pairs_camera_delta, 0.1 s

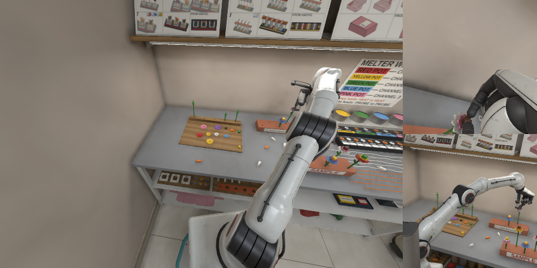R 625 -173 884, 3 68 74, 52 -64 57, 3, tips 25 48 155, 26 80 157, 9 64 89, -15 61 79, -32 60 72. Base. Camera 689, 0 -71 -71

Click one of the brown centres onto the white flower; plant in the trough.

position x=+0 y=+4 z=+4 rotation rx=+0.0 ry=+0.0 rz=-0.1 grip=-3 thumb thumb_x=+1 thumb_y=+8 thumb_z=-4 index index_x=+1 index_y=-8 index_z=-4 middle middle_x=+0 middle_y=+0 middle_z=+0 ring ring_x=+0 ring_y=+0 ring_z=+0 little little_x=+0 little_y=+0 little_z=+0 | base forward=+0 left=+0 turn_left=+0.0
